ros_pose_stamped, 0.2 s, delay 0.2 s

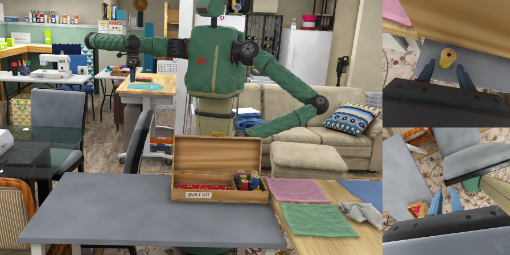R 556 -337 473, 0 0 -100, -98 -21 0, 20. L 611 344 39, 69 23 -69, 32 -95 0, 52. Base. Camera 2553 593 836, -92 -26 -28, -29 96 5
right_pose: {position: {x: 0.5560, y: -0.3372, z: 0.4730}, orientation: {x: 0.777, y: -0.629, z: 0.001, w: 0.000}}
right_gripper: {position: 0.0197}
left_pose: {position: {x: 0.6114, y: 0.3436, z: 0.0388}, orientation: {x: -0.908, y: -0.147, z: -0.388, w: 0.063}}
left_gripper: {position: 0.0525}
base: {forward: 0.0000, left: 0.0000, turn_left: 0.000}

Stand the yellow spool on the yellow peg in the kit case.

right_pose: {position: {x: 0.5560, y: -0.3373, z: 0.4729}, orientation: {x: 0.777, y: -0.629, z: 0.002, w: 0.000}}
left_pose: {position: {x: 0.6216, y: 0.3471, z: 0.0391}, orientation: {x: -0.908, y: -0.147, z: -0.388, w: 0.063}}
base: {forward: -0.0002, left: 0.0000, turn_left: 0.000}
